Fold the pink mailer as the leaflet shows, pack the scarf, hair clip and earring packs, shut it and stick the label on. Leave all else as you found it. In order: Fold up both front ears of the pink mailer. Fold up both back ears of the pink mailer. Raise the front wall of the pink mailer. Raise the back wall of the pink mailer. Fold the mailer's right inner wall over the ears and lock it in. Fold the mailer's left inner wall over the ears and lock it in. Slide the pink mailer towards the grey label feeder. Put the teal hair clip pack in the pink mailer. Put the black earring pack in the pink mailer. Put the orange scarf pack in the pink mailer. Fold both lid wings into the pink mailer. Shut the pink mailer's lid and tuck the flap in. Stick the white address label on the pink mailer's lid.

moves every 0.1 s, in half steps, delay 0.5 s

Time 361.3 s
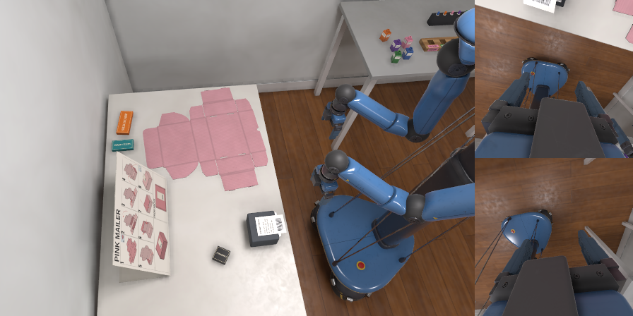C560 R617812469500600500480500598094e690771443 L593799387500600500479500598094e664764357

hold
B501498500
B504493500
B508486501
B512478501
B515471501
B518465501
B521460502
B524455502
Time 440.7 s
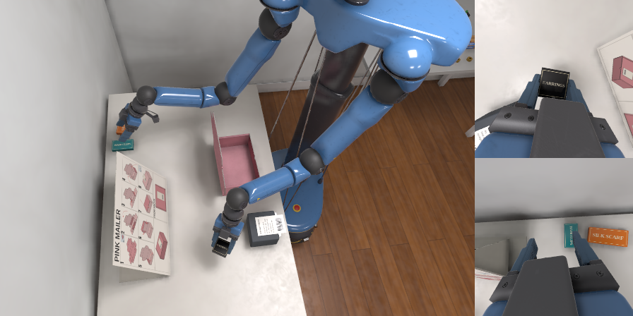C560 R391813453445582482475504597072e499776485 L503818336480586453408500539053e583772404

hold
hold
hold
hold
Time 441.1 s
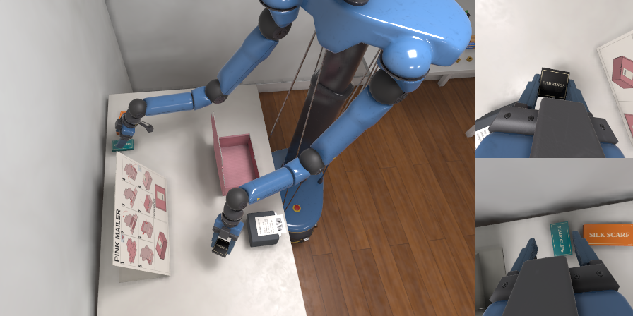C560 R387829457449586492484500599072e494773483 L503818336480586453408500538053e583772404

R499502497
hold
hold
hold
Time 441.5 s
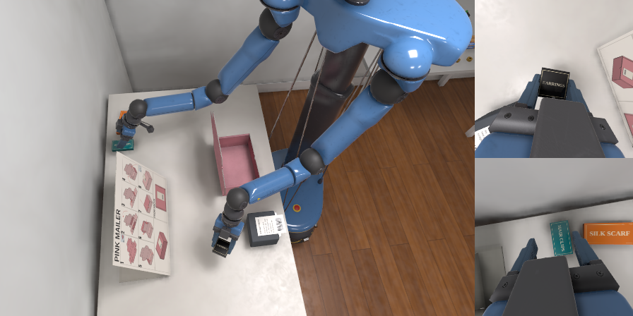C560 R387829457449586492484500599072e494773483 L503818336480586453408500538053e583772404

R495528511500502500500
R489556521500504500500
R493564519
R496560512500502500500
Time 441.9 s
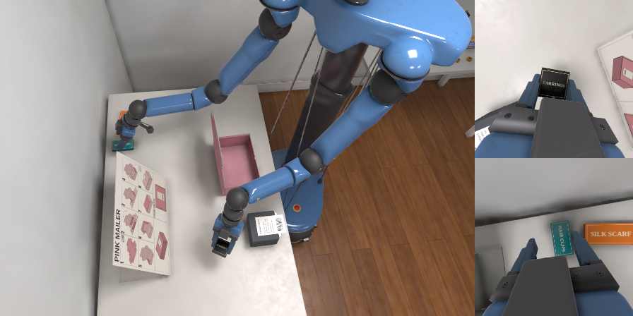C560 R387829456449586492484500599072e494773483 L503818336480586453408500538053e583772404

R500544504
R502528501
R500512500
R500502500
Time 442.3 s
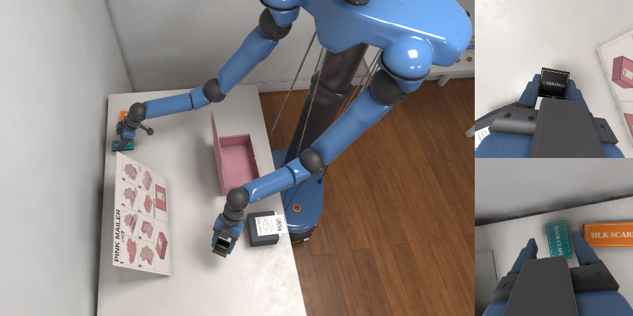C560 R385839459449586493486500599072e491771483 L503818336480586453408500539053e583772404

hold
hold
hold
hold
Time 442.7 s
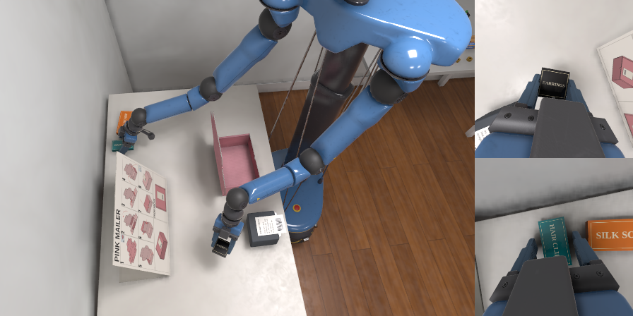C560 R385846460449586493486500599072e488769483 L503818336480586453408500538053e583772404

R502498501
R504498502
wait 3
R498498499500500500475
hold
hold
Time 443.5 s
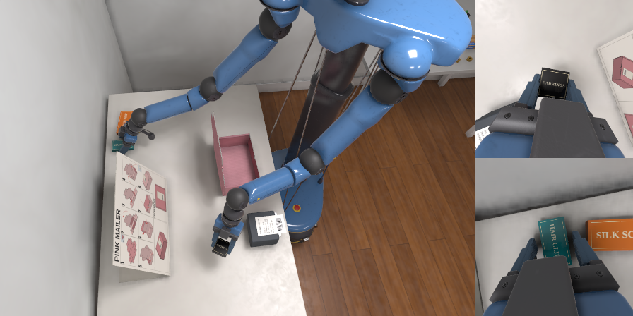C560 R386846460449586493486500599072e488769483 L503818336480586453408500538053e583772404

hold
R502500501
hold
hold
hold
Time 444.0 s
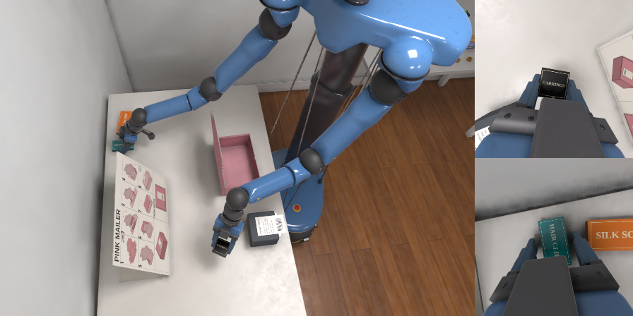C560 R385846460449586493486500599072e488769483 L503818336480586453408500538053e583772404

R500500500500500500495
hold
hold
R500498500
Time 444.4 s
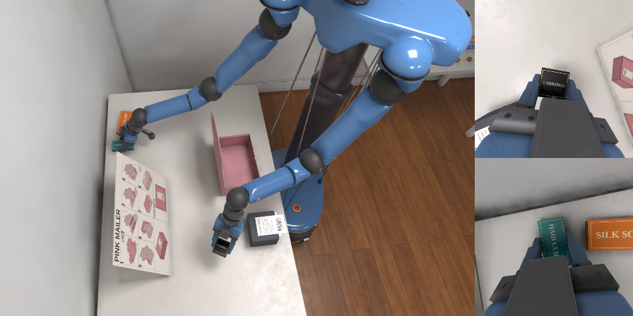C560 R385846460449586493486500599050e488769483 L503818336480586453408500538053e583772404

R500494500
R500486500
R500472500
R502452501
R504436518513500502500
R510424550532502503500
R517414567545502505500
R523408568549502505500
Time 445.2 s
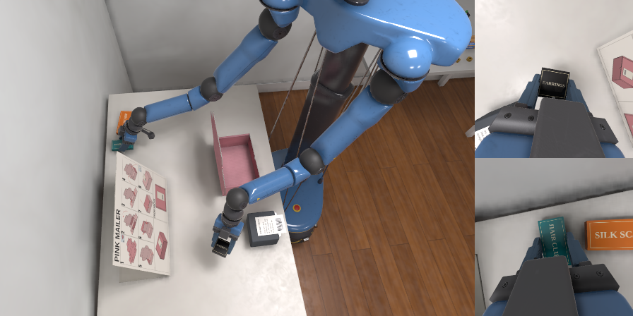C560 R385843460449586493486500599050e490770483 L503818336480586453408500538053e583772404

R531406563548502502500
R538402558546502503500
R546400555545502505500
R552402552543504504500
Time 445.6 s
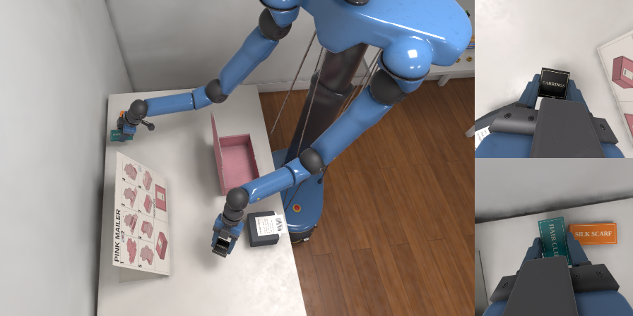C560 R388827469447584511487480597050e496774484 L503818336480586453408500538053e583772404

R559404546541504503500
R567406545541502503500
R577412542539502502500
R587418540535502502500
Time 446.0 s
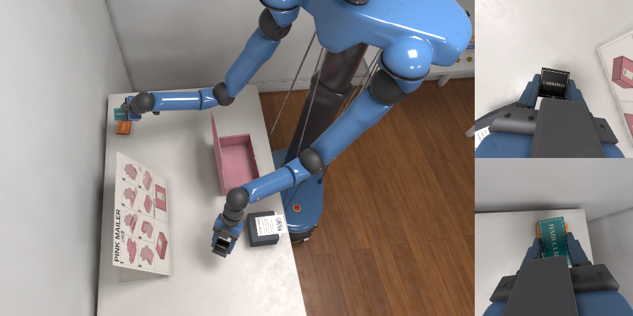C560 R396805482445574539489448584050e503778484 L503818336480586453408500538053e583772404

R595430538530502502500
R605442536528502503500
R614460532521500502500
R621480526513500500500
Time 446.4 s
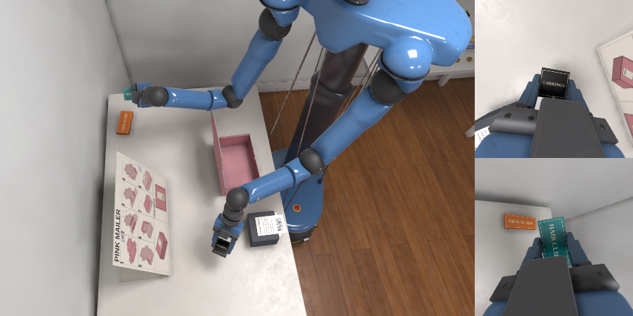C560 R411785492444558559492425565050e512782484 L503818336480586453408500538053e583772404

R624504521
R623526514501500498500
R620544508492500498500
R613558500484500496500
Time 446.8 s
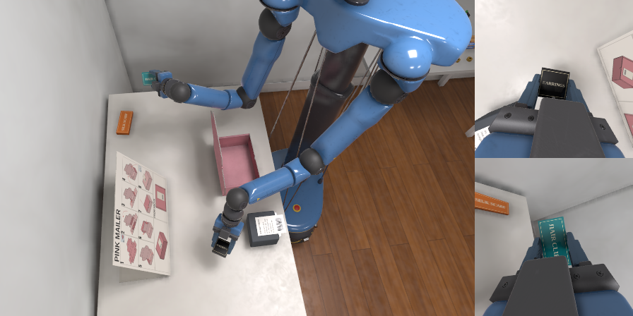C560 R434772499443544569493414550050e529787490 L503818336480586453408500538053e583772404

R606570491479498496500
R599578483475498496500
R592584475469498495500
R584588467464498495500
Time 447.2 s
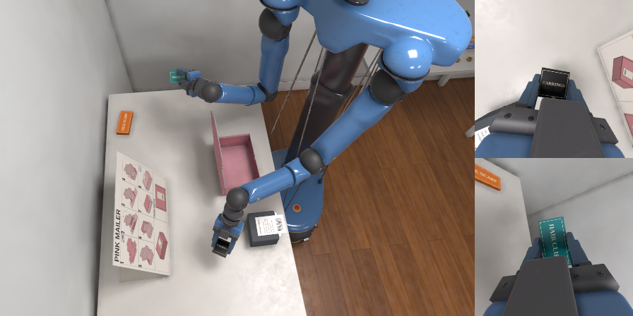C560 R461777502443545569493414550050e552787504 L503818336480586453408500538053e583772404

R578588457462498494500
R572586447459498492500
R567580435454496492500
R560572423452496493500
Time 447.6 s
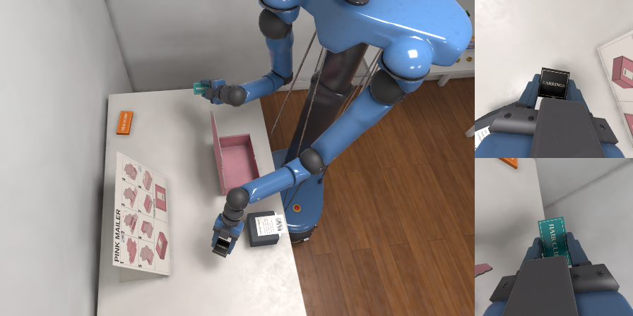C560 R483793499443558558490425565050e565781525 L503818336480586453408500538053e583772404

R551562409452498493500
R542546396450498492500
R532526386450496492500
R522506379452496493500
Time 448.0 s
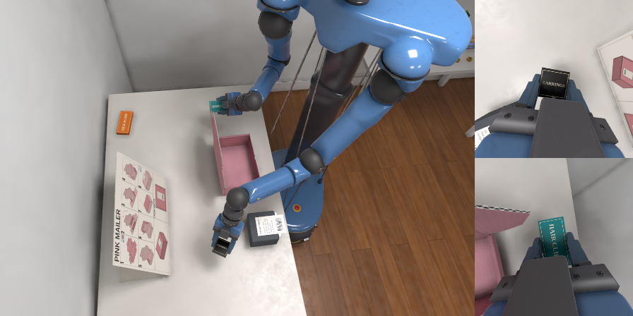C560 R500811487444575536486449585050e557775542 L503818336480586453408500538053e583772404

R514496404464496495500
R506498454481498497500
hold
hold
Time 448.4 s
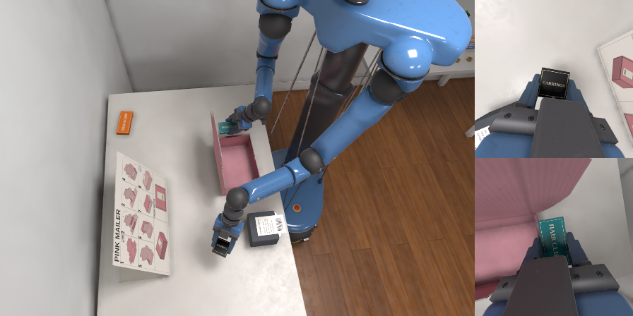C560 R509820465447585506483483597050e546776542 L503818336480586453408500538053e583772404

hold
hold
hold
R499500497
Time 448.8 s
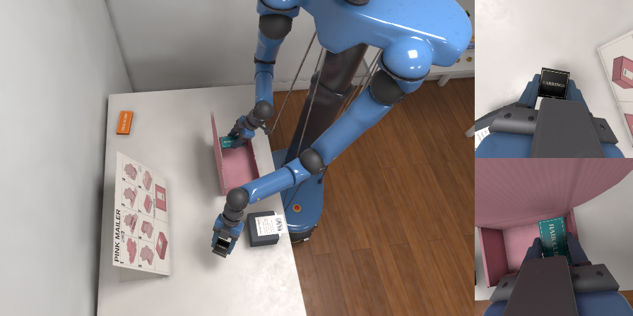C560 R510820453450586491482500598050e545778538 L503818335480586453408500538053e583772404

hold
hold
hold
R498526499500498500500
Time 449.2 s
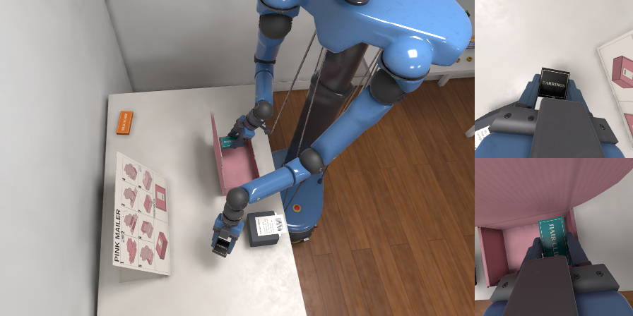C560 R510820453450586490482500598050e545778538 L503818336480586453408500538053e583772404

R495552497500496500500
R496566498
R498570499
R500570500
R502568501
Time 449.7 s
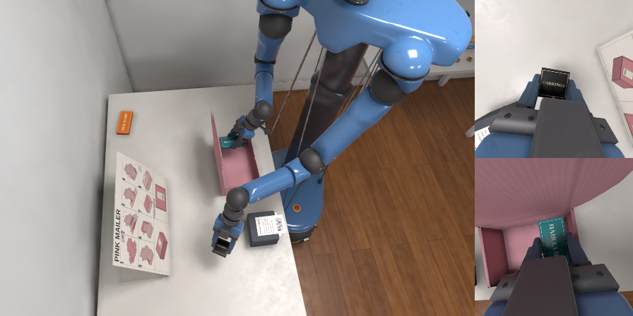C560 R510821453450586490481500598050e545778538 L503818336480586453408500538053e583772404

R502550501
R502528501
R500512500
hold
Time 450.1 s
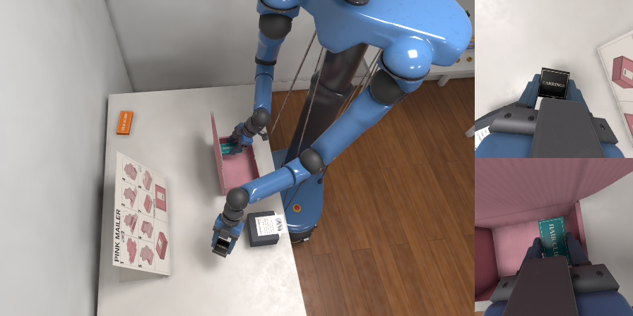C560 R509836452450586490480500598050e546778537 L503818336480586453408500538053e583772404

R500502500
hold
R500500500
hold
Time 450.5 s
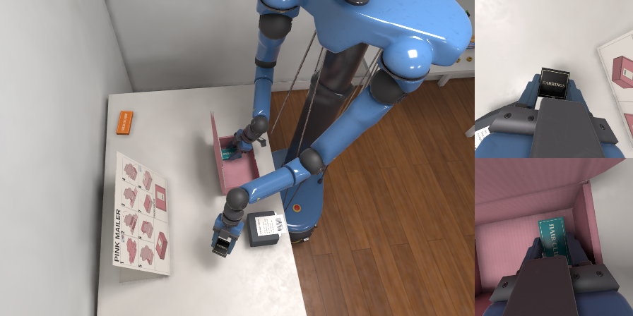C560 R509846452450586490480500598050e546779536 L503818336480586453408500538053e583772404

hold
hold
hold
hold
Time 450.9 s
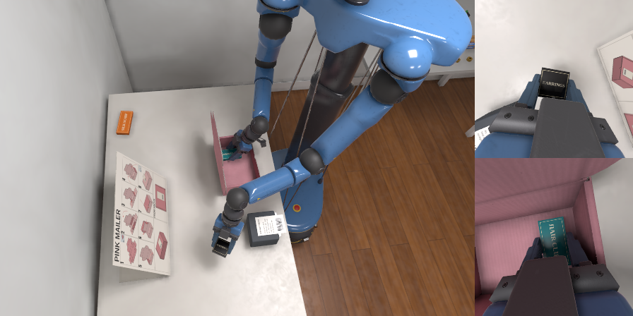C560 R509846452450586490480500598050e546779536 L503818336480586453408500538053e583772404

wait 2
R500500500500500500510 L503492499
R500500500500500500508 L514454494
R500498500 L527416487
R500490500 L533398483
R500476500 L534396482
R500448500 L532396481
R500420500 L529404483
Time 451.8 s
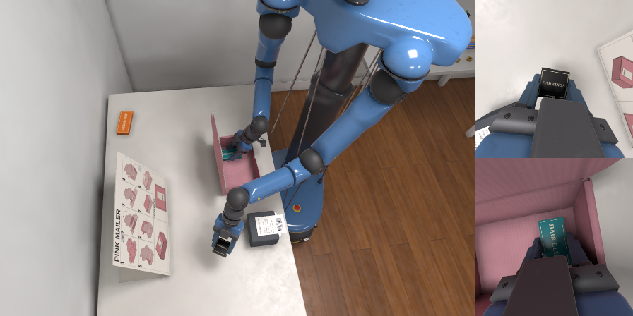C560 R509846452450586490480500598050e546779536 L504814335480586453408500539053e584772404

R500406500 L519440489
R498408508504498500500 L506478496
R484436539525488499500
R470464572547476500500
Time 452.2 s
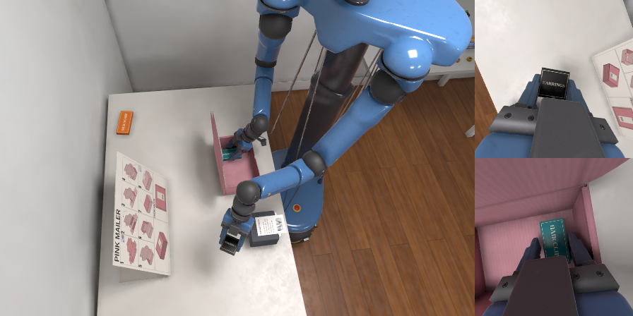C560 R509839452450586490480500598058e546778537 L512791331480586453408500539053e584771401

R464472583557468498500
R461468581560466497500
R455460574562468498500
R453452566562466498500
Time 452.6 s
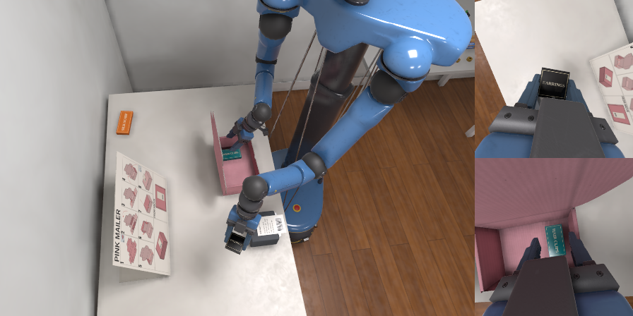C560 R508821456451587494476493597058e548778538 L514783330480586453408500538053e583770399

R448446557560466497500
R442442551558466496500
R437438544556466495500
R431434539554466496500
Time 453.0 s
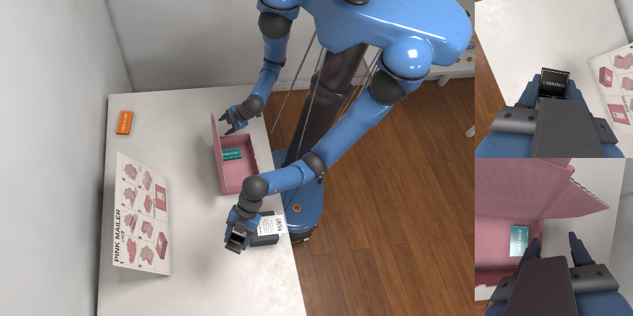C560 R499814473450584520453454576058e557778535 L514783330480586453408500538053e583770399

R423434532552466495500
R416438524547466495500
R407442519539468493500
R398446515532472490500
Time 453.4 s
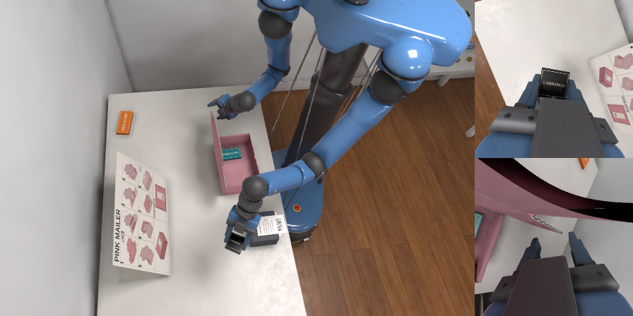C560 R487801485445573541436432535058e561781525 L514783330480586453408500538053e583770399

R389454510524474488500
R384464508514476485500
R380474506505482482500
R377484504496488482500
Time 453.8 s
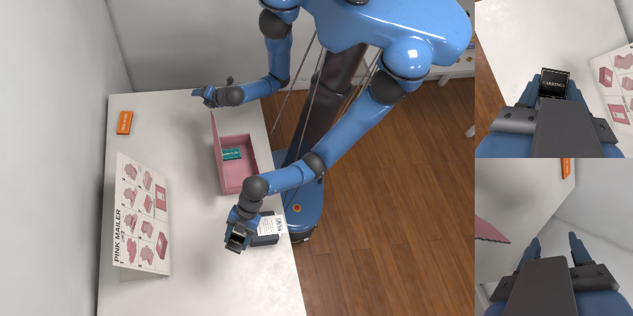C560 R469788491437560548429430494058e559785512 L514783330480586453408500539053e583770399

R379494503486492479500
R382500502479494476500
R387506500473496473500
R392512501467500472500
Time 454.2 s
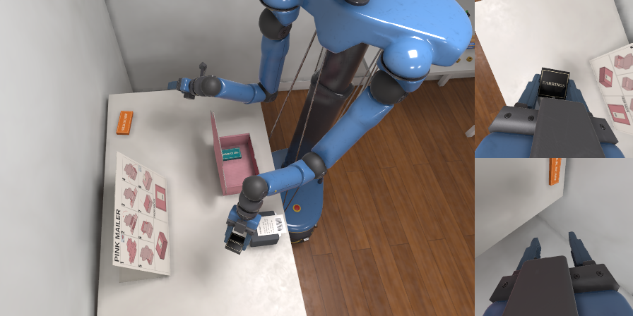C560 R444780493436563544423441474058e540788495 L514783330480586453408500539053e583770399

R396514501464502470500
R402514499461504466500
R413510498457506465500
R425506497457506466500
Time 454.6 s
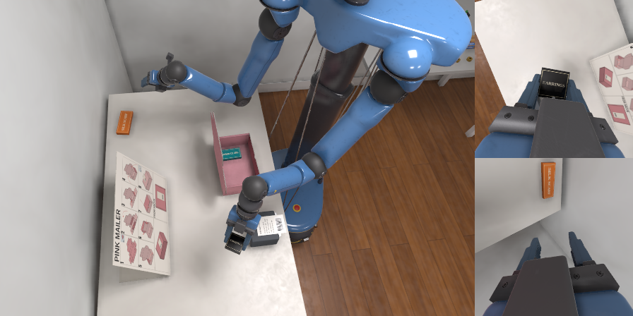C560 R418780493448579531415453478058e510782489 L514783330480586453408500539053e583770399

R441500497460504468500
R457492496465502471500
R464488495466502474500
R469490495469504477500
